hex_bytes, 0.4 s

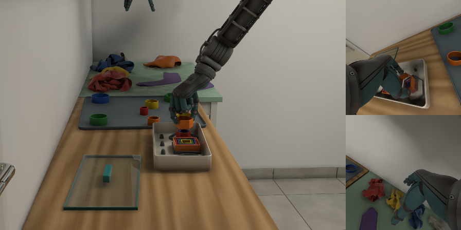R -147 98 2100, -1 100 -1, -99 -1 -11, 96, tips 15 -12 123, 21 106 124, 4 106 125, -13 107 122. L 42 376 1289, 1 100 1, 83 -1 55, 27, tips 15 -17 124, 15 -74 125, 6 -45 63, -10 -43 56. Base. Camera 447, 1 27 96, 100 -2 0

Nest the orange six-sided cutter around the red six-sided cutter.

8008008008008008000008008008008008008008008008008008008007FE7FF8D180080081CDFF800800800800800800800800800800800800800800800
